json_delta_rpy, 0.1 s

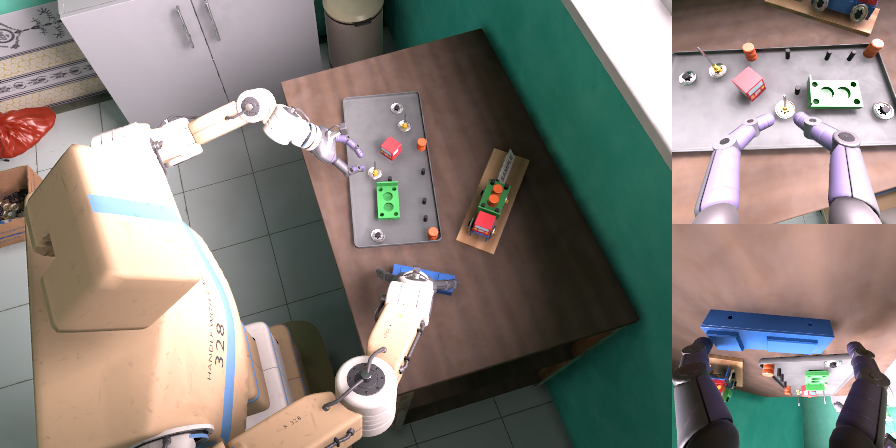R 498 62 32, 23 44 -87, -89 45 -1, 126, tips 0 -89 138, 0 82 142. L 463 371 74, 67 -16 -73, -23 -97 0, 22, tips 0 19 146, 0 -19 146. Base. Camera 274 -342 1257, 7 43 -90, 96 -28 -6

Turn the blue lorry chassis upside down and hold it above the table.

{"right": {"position": {"x": -1.3, "y": -2.7, "z": 10.1}, "thumb": {"thumb_x": 0.0, "thumb_y": 1.8, "thumb_z": 1.1}}, "left": {"grip": 0.18}}
